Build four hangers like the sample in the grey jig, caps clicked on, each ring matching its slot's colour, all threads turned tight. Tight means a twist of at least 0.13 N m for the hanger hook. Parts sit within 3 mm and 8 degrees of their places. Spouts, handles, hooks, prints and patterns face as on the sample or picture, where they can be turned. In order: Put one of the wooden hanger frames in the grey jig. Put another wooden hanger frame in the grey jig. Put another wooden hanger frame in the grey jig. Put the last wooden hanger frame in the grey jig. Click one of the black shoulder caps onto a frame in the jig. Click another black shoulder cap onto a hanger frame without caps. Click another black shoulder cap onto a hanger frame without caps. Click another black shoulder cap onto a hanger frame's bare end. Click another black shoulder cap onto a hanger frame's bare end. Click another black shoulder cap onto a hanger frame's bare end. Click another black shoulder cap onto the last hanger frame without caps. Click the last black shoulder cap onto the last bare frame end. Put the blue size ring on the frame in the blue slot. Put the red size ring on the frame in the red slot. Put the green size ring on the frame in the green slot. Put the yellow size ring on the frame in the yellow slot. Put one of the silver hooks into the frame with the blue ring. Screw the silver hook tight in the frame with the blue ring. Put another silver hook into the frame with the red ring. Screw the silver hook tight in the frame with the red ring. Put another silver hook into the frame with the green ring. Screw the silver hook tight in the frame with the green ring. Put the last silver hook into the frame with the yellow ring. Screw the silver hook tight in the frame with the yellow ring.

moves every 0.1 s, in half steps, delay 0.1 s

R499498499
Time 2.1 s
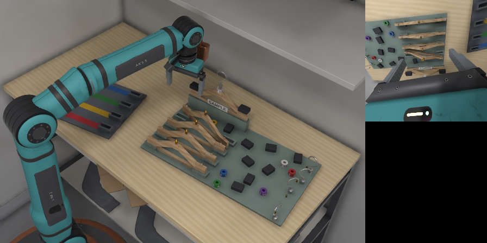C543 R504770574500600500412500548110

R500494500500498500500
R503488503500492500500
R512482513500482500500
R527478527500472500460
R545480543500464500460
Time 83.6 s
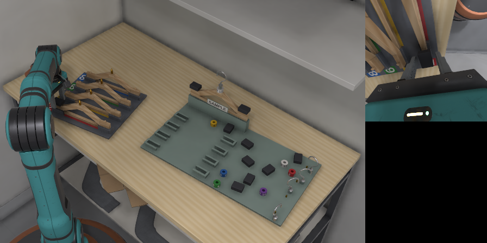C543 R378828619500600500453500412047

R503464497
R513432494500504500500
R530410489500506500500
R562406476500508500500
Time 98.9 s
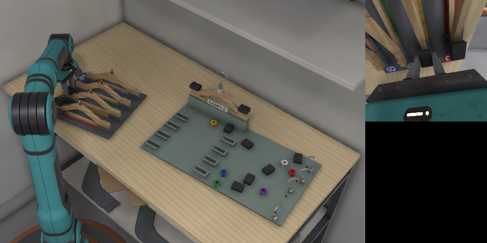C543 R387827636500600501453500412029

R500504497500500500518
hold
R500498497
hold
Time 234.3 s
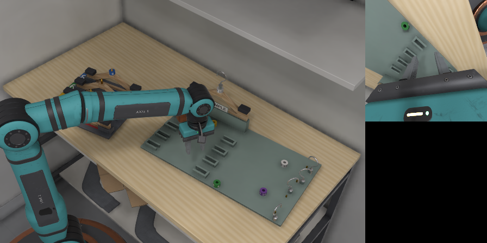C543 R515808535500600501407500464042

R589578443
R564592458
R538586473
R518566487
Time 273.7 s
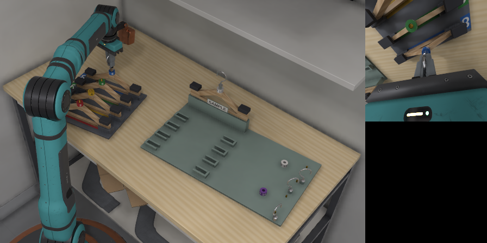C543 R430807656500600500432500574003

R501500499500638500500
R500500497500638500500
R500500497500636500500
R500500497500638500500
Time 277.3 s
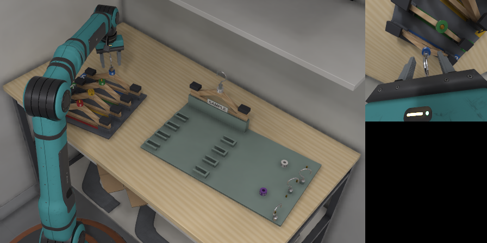C543 R430807655501600500406500466056

R500498497499362501500
R500498497499362501500
R500498497500362500500
R499498499500362500500
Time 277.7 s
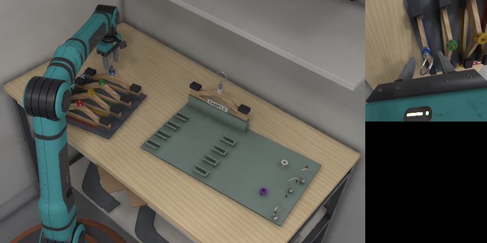C543 R430807655500600500459500409056

R499498499500362500500
R499498499500360500500
R501496499500360500500
R500496497500360500500
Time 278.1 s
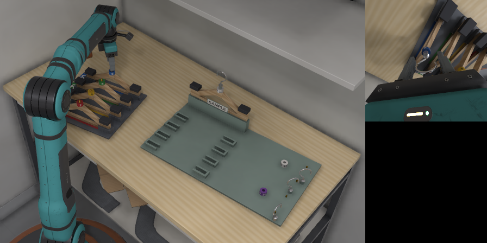C543 R430807656500600500536500407056

R500496497499370499500
R500498497499406499500
R500498497500448500500
R501498499500480500500
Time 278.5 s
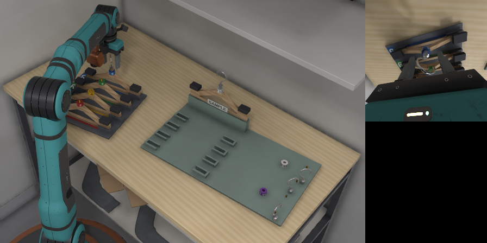C543 R430807656500600500589500454056

R501498499500494500460
R500498497500500500460
R500498497500500500460
R500496497500500500468
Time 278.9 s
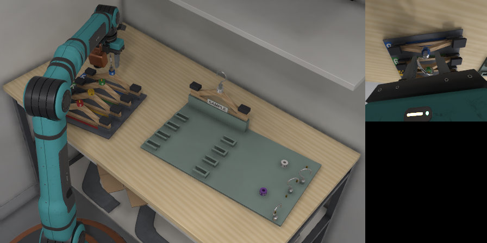C543 R430807656500600500593500462032

hold
hold
hold
hold
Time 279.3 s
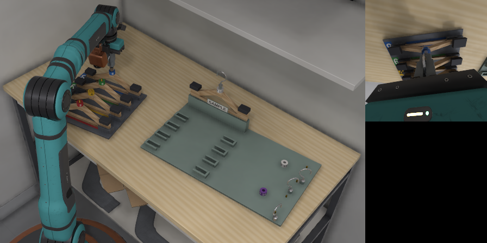C543 R430807656500600500593500462003

R500498497500544500500
R500498497500588500500
R500500497500622500500
R500500497500634500500
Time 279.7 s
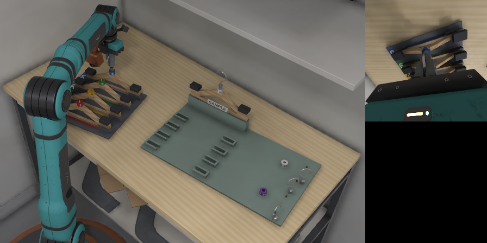C543 R430807656500600500578500438003

R500500497500638500500
R501500499500638500500
R501500499501638501500
R501500499501638501500
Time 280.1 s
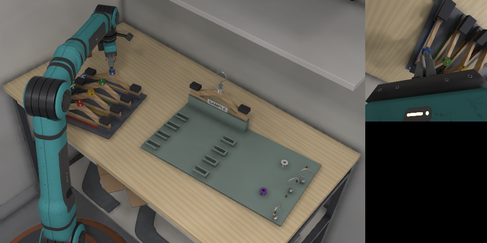C543 R430807656500600500512500401003

R500500497501640501500
R500500497501640501500
R500500497501640501500
R500500497501638501500
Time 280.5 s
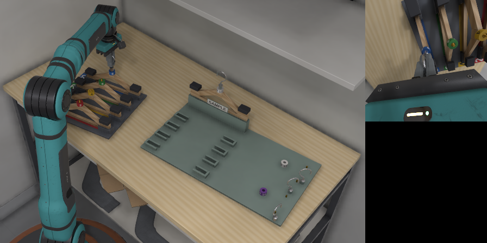C543 R430807656500600500438500422003

R500500497501638501500
R500500497501638501500
R500500497500640500500
R500500497500640500500
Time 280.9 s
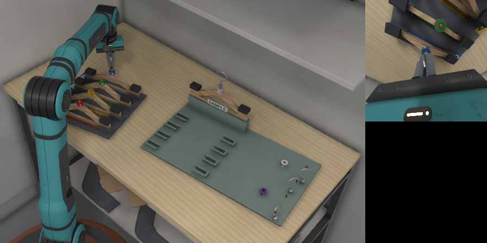C543 R430807656500600500401500489003

R500500497500640500500
R500500497500638500500
R500500497500638500500
R500500497500638500500
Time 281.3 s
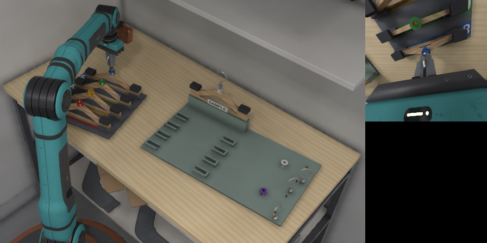C543 R430807656500600500423500563003

R500500497500638500500
R500500497500638500500
R499500499500640500500
R499500499500640500500
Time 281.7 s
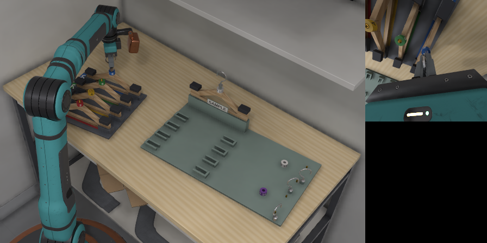C543 R430807655500600500490500600003

R499500499500640500500
R499500499500638500500
R499500499500638500500
R501500499500638500500
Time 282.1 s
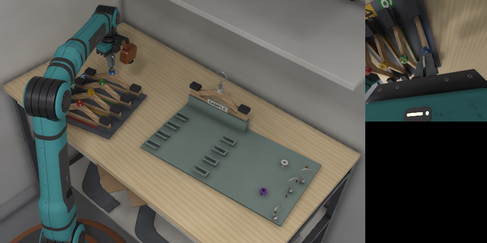C543 R430807655500600501564500577003

R501500499500638500500
R501500499500632500540
R500500497500596500540
R500500497500554500540
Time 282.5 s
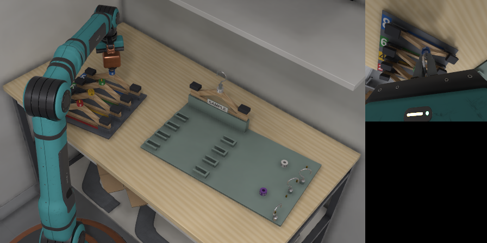C543 R430808656500600500599500511018

R500498497500520500527
hold
hold
R499496499500492500500
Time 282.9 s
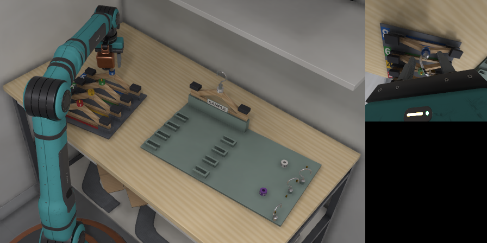C543 R430808656500600500600500496056

R499496499500456500500
R500496497500414500500
R500496497500382500500
R500496497500366500500
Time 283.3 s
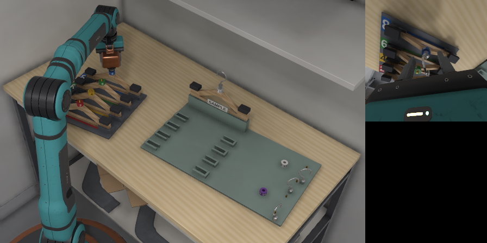C543 R430808656500600500597500524056

R500496497500362500500
R501496499500362500500
R501496499500362500500
R500498497501362499500
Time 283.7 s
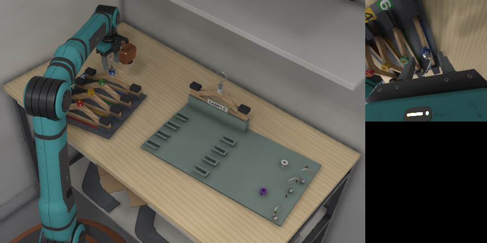C543 R430807656500600500552500585056

R500498497501360499500
R500498497501360499500
R500498497500362500500
R500498497500362500500
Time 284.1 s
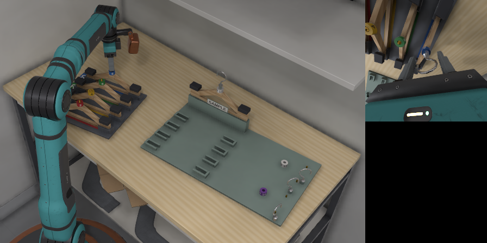C543 R430808656500600500476500597056

R500498497500362500500
R500496497500362500500
R500496497500362500500
R500496497500362500500
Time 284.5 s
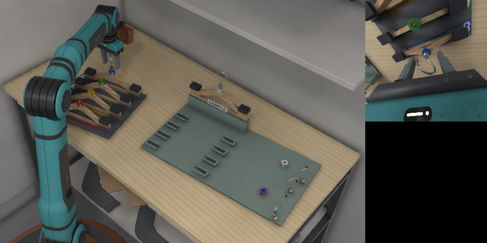C543 R430808656500600500414500551056

R501498499500360500500
R501498499500360500500
R501498499500362500500
R500498497500362500500
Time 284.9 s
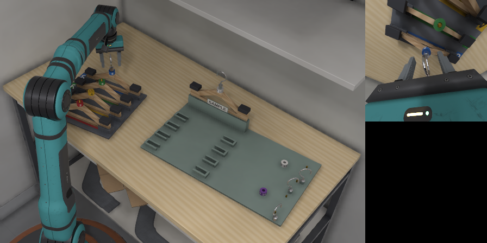C543 R430808656501600500403501475056

R500496497500362500500
R500496497499362501500
R500496497499362501500
R500498497499362501500
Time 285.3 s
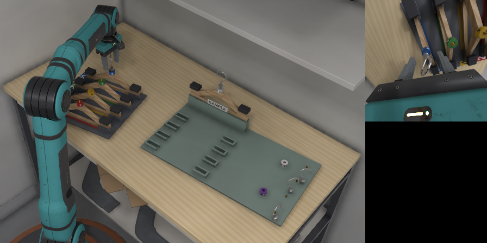C543 R430807656501600500450500414056

R499498499500360500500
R499498499500360500500
R501498499500360500500
R501498499500362500500
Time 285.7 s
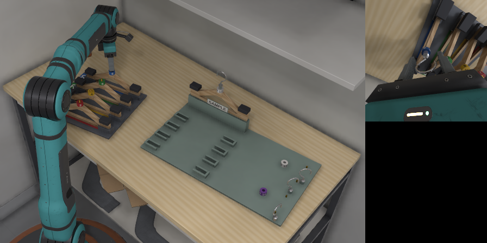C543 R430808656500600500527500404056

R501498499500362500500
R500498497500370500500
R500496497500406500500
R500496497500448500500
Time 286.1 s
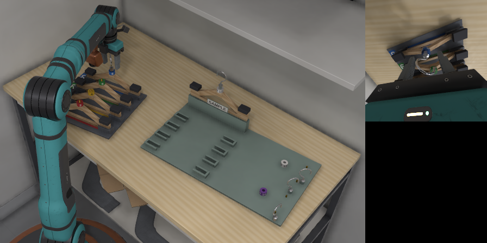C543 R430808656500600500586500449056

hold
R500498497500494500460
R500498497500498500460
R500498497500500500460
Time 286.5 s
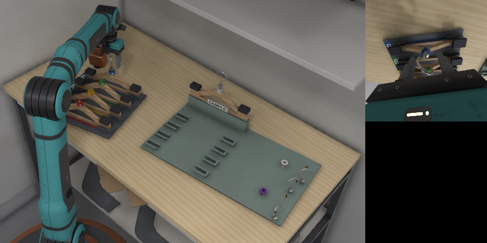C543 R430808656500600500593500462043

R499498499500500500467
hold
hold
hold
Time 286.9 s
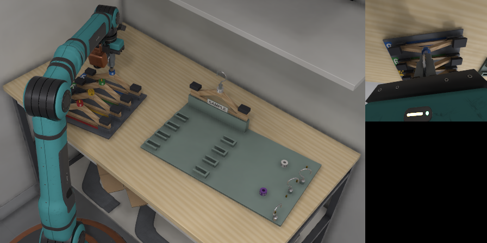C543 R430807656500600500593500462003

R500498497
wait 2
R500498497500544500509
R501500499500588500500
R501500499500622500500
R501502499500634500500
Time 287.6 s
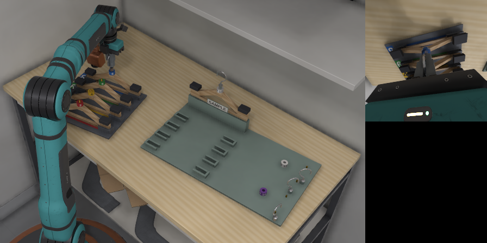C543 R430808656500600500583500445004

R500504497500636500500
R500504497500638500500
R500504497500638500500
R500504497500638500500
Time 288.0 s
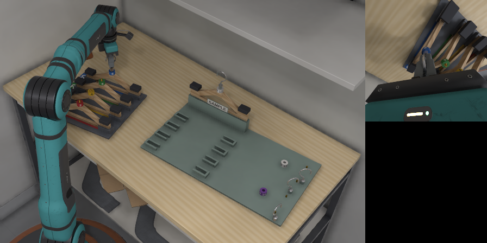C543 R430808656500600500522500402004

R500504497500638500500
R500504497500638500500
R500504497500638500500
R500504497500638500500
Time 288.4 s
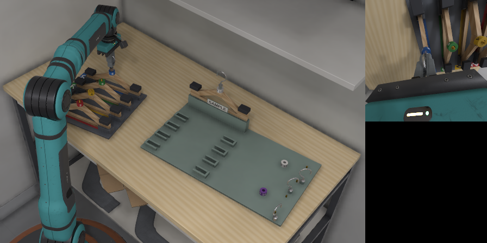C543 R430808656500600500446500416004

R500504497500638500500
R500504497500638500500
R500504497500638500500
R500504497500638500500
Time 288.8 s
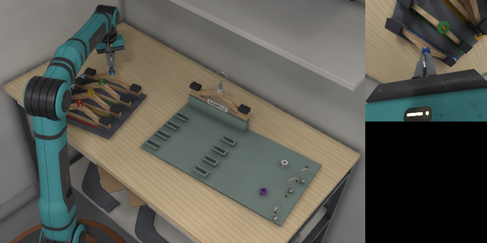C543 R430808656500600500402500478004

R500504497500640500500
R500504497500640500500
R500504497500638500500
R500504497500630500500
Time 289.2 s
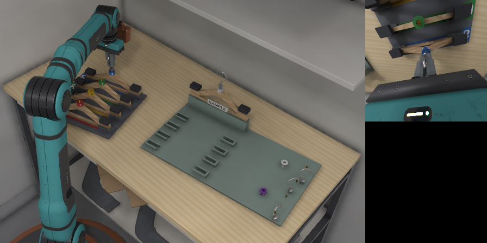C543 R430808656500600500416500554004

R501504499500594500500
R501504499500552500500
hold
R500504497500506500500
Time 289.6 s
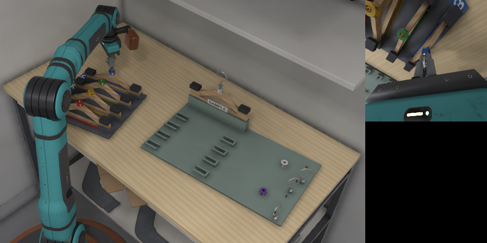C543 R430808656500600500460500592004

hold
hold
hold
R501504499500534500500
